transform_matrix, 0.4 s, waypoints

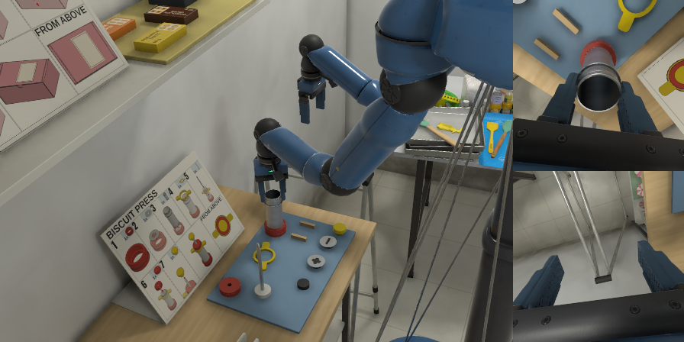R 559 -306 270, 0 0 -100, 0 100 0, 94. L 539 -5 145, 0 0 -100, 81 59 0, 50. Base. Camera -199 1106 1165, 48 -67 -57, -84 -53 -8
right matrix: -1.000 0.000 0.000 0.559 0.000 1.000 0.000 -0.306 0.000 0.000 -1.000 0.270; gripper: 0.094
left matrix: -0.590 0.807 0.002 0.539 0.807 0.590 0.000 -0.005 -0.001 0.002 -1.000 0.145; gripper: 0.050
base: 0.000 0.000 0.000

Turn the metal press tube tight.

right matrix: -1.000 0.000 0.000 0.560 0.000 1.000 0.000 -0.306 0.000 0.000 -1.000 0.269
left matrix: -0.131 0.991 0.003 0.538 0.991 0.131 0.004 -0.004 0.003 0.003 -1.000 0.134; gripper: 0.041
base: 0.000 0.000 -0.001
